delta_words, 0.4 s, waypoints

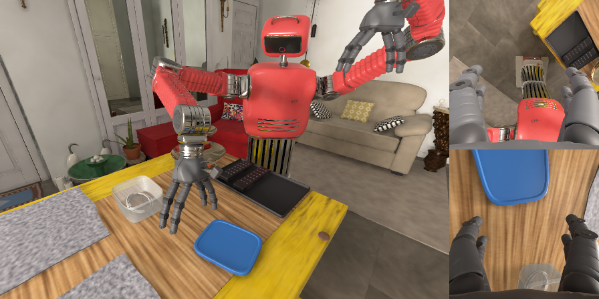R -80 368 399, -2 96 -28, -57 -24 -79, 126, tips 19 -74 147, 18 74 147, -18 74 147, -18 -75 146. L 407 27 614, 0 100 -1, -100 0 -3, 126, tips 18 74 147, 18 -74 147, -18 -74 147, -18 74 147. Camera 410, 1 43 91, 100 -1 0

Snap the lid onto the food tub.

R right 11 up 11 away 15 tipaway 6 ccw 2t500500500i500500500m500500500r500500500 L right 0
